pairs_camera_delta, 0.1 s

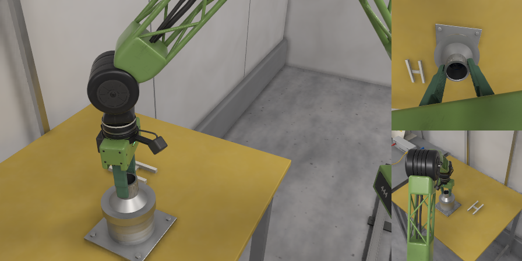R -143 116 840, 0 83 55, -14 55 -83, 46. Camera 692, 1 -83 -55

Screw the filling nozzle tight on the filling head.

position x=+0 y=+0 z=+0 rotation rx=+0.0 ry=+1.5 rz=+1.0 grip=-10
